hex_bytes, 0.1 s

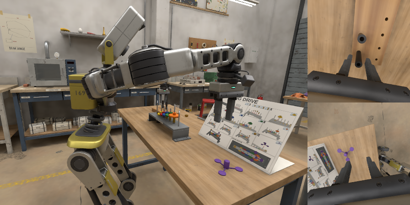R 242 161 513, 0 100 0, -91 0 -41, 43. L 96 313 1461, 0 100 0, -91 0 -42, 36. Base. Camera 407, 1 22 98, 100 -2 0

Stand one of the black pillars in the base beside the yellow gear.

8008008008008008009BB7FF7FF810800800800ABC800800800
